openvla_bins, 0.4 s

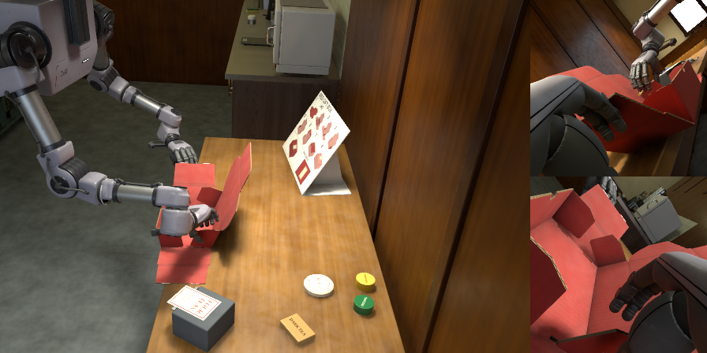R -192 168 1552, 27 64 72, 6 -76 65, 43, tips 15 18 125, 23 76 126, 5 76 126, -13 77 122, -34 77 109. L -308 -15 1891, 27 95 -15, -37 25 90, 51, tips 15 -14 124, 24 -80 125, 5 -80 125, -14 -81 122, -35 -81 109. Base. Camera 1763, 5 -87 -49

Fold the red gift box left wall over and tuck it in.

128 128 129 128 128 128 84 128 133 128 127 123 128 128 123 128 128 123 128 129 124 128 128 128 128 128 128 128 137 128 128 128 128 128 128 128 128 128 128 128 128 128 128 128 128 128 128
